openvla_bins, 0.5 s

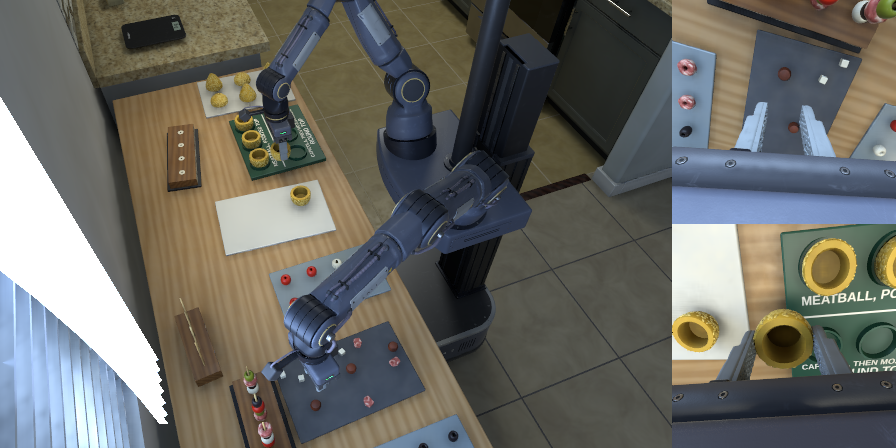R -161 -217 1569, 0 63 78, -36 -72 59, 55. L -41 301 1073, 0 63 78, -53 -66 53, 33. Base. Camera 1191, 0 -63 -78

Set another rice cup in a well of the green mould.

132 64 197 128 128 128 126 128 128 128 128 128 128 77 128 128 128
